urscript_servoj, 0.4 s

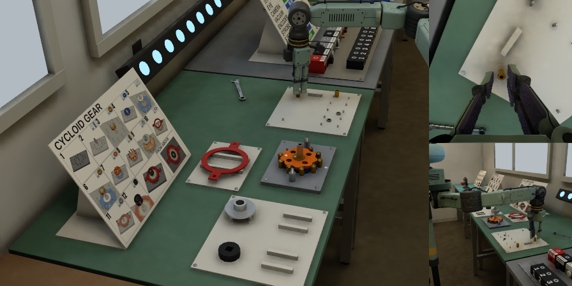R joints 93 97 -89 90 97 -91 -21, 603 -413 38, 0 0 -100, -31 95 0, 23. Torso joints 569. Base. Camera 679 1383 912, 10 -85 -52, -99 -8 -6
servoj([1.6156, 1.6938, -1.5616, 1.5627, 1.6911, -1.5812, -0.3690])
rq_move(205)
set_torso([0.569])
set_base([0.000, 0.000, 0.0000])

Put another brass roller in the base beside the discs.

servoj([1.6163, 1.6893, -1.5645, 1.5650, 1.6867, -1.5775, -0.3678])
